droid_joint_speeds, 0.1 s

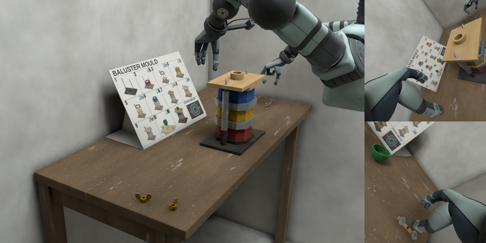R joints 141 88 30 101 42 7 -82, 472 -461 122, 3 1 -100, 100 4 3, 38, tips 12 14 105, 20 64 106, 5 65 105, -8 34 56. L joints 151 58 57 124 58 -14 -49, 441 199 334, 2 -1 -100, -86 50 -2, 66, tips 13 0 105, 20 -78 106, 5 -78 106, -9 -34 55. Torso joints 751. Base. Camera -103 1221 598, 49 -79 -36, -85 -53 0

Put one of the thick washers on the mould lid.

[-0.53, -0.30, -0.30, -0.22, -0.85, -0.10, 0.08, 0.53, 0.000, 0.000, 0.000, 0.000, 0.000, 0.000, 0.000, 0.000, 0.000, 0.000, 0.000, 0.000, 0.28, 0.44, -0.22, -0.09, 0.39, 0.04, -0.30, 0.18, 0.000, 0.000, 0.000, 0.000, 0.000, 0.000, 0.000, 0.000, 0.000, 0.000, 0.000, 0.000, 0.000, 0.000, 0.000, 0.00]
